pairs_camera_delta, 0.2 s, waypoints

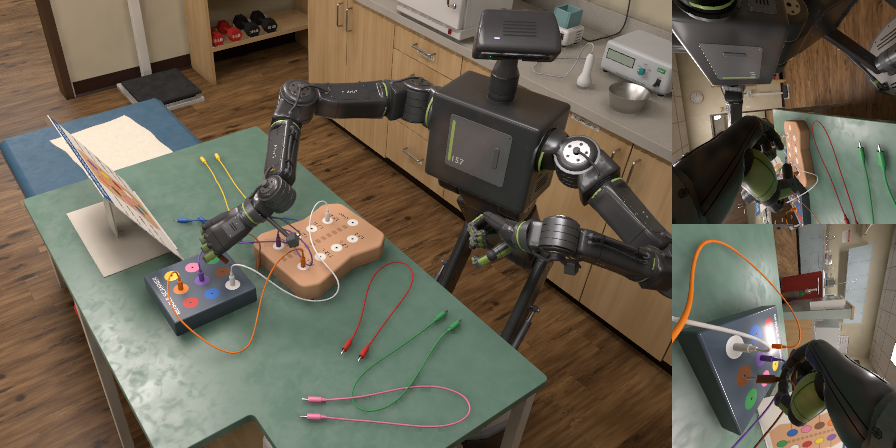R -285 62 1497, -53 32 79, -62 49 -62, 0, tips 18 40 106, 21 50 107, 6 46 62, -11 43 55, -22 42 50. L 279 62 1373, -74 50 45, -5 63 -78, 12, tips 18 -28 106, 18 -66 107, 7 -44 74, -10 -41 66, -21 -39 60. Base. Camera 1989, 1 -78 -62

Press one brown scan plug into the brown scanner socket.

R: position x=+0 y=+0 z=+0 rotation rx=+0.0 ry=+0.1 rz=+0.0 grip=+1 thumb thumb_x=+0 thumb_y=+7 thumb_z=-4 index index_x=+0 index_y=-5 index_z=-3 middle middle_x=+0 middle_y=+0 middle_z=+0 ring ring_x=+0 ring_y=+0 ring_z=+0 little little_x=+1 little_y=+0 little_z=+0 | L: position x=+0 y=+0 z=+0 grip=+1 thumb thumb_x=+0 thumb_y=+0 thumb_z=+0 index index_x=+0 index_y=+0 index_z=+0 middle middle_x=+0 middle_y=+0 middle_z=+0 ring ring_x=+0 ring_y=+0 ring_z=-1 little little_x=+0 little_y=+0 little_z=+0
